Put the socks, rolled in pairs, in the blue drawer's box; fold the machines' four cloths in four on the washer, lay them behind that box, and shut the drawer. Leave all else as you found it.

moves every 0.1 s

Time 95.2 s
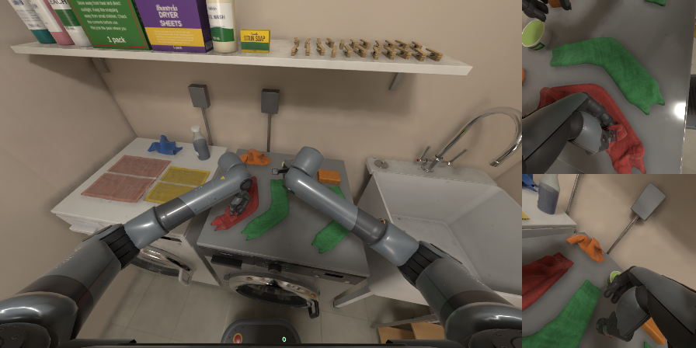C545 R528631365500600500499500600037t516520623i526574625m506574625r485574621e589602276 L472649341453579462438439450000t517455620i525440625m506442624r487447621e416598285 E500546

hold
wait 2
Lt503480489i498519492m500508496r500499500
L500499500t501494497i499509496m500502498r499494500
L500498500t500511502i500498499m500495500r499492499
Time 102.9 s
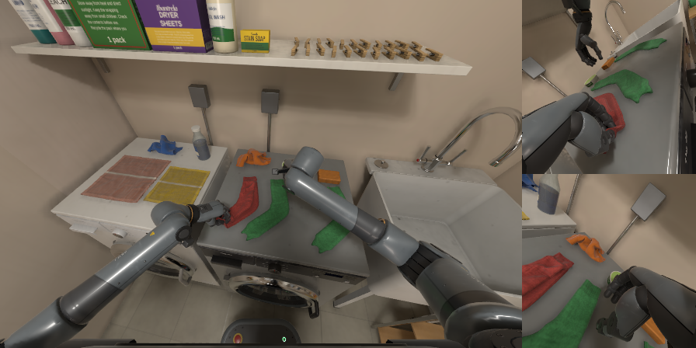C545 R528631365500600500499500600037t516520623i526574625m506574625r485574621e589602276 L462652333515598513424520438000t517455619i525441624m506443624r487446621e392605236 E500546

L501499501499499501500r500501500
L501496501498499502500
L502494501498500502500
L502492502497500503500
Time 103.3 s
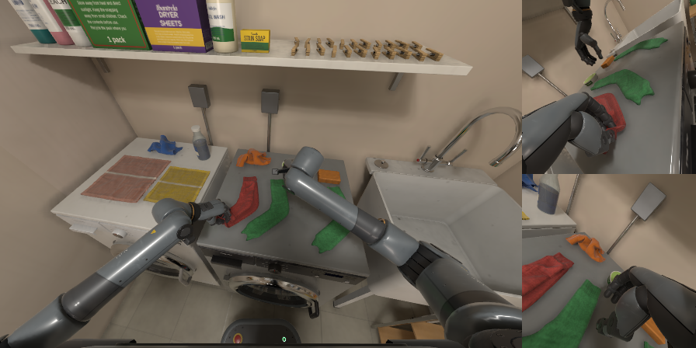C545 R528631365500600500499500600037t516520623i526574625m506574625r485574621e589602276 L463651333513599510424516437000t517455619i525441624m506443624r487447621e392605238 E500546

L504490503496500504500t504478489
L505489504495501506500
L506489505495501507500
L505489505495500506500i498520492m500509496
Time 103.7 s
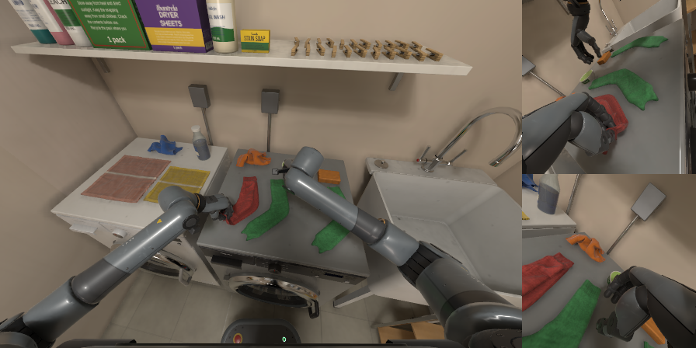C545 R528631365500600500499500600037t516520623i526574625m506574625r485574621e589602276 L464647335505600504422506437000t517454620i525441624m506443624r487447621e392604245 E500546

L503493503
L501498501499500501500m500510496r500501500
Lt504477488
Li498520491
